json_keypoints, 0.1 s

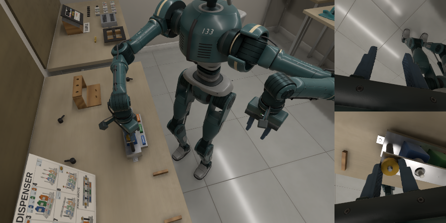R 540 12 979, -1 -1 -100, 0 -100 1, 29. L 260 408 1111, 0 0 -100, -1 -100 0, 46. Base. Camera 771 486 1687, -47 -48 -74, -70 71 -2
{"right": {"points": [541.0, 13.4, 1098.9, 540.1, 37.0, 978.7, 539.9, -12.1, 979.1]}, "left": {"points": [260.7, 408.1, 1230.8, 260.0, 374.9, 1110.9, 260.3, 440.5, 1110.8]}, "base": [0.0, 0.0, 0.000]}

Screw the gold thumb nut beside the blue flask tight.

{"right": {"points": [542.6, 13.7, 1097.9, 553.2, 32.7, 977.7, 531.0, -7.1, 978.1]}, "left": {"points": [261.4, 408.2, 1230.4, 260.5, 375.0, 1110.5, 260.9, 440.6, 1110.3]}, "base": [0.2, 0.1, 0.000]}
